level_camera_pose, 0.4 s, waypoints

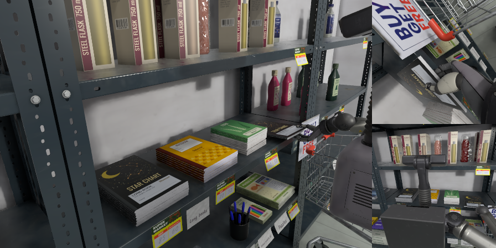R 484 421 1100, -65 -12 75, -8 99 9, 16, tips 13 31 105, 18 59 105, 3 60 106, -10 61 102. Base. Camera 459, -2 32 95, 100 5 0
R621605525435488575492599509016t500500500i500500500m500500500r500500500 B500500500

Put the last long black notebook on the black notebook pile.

R621605525435488575492599509007t500506498i500497499m500497499
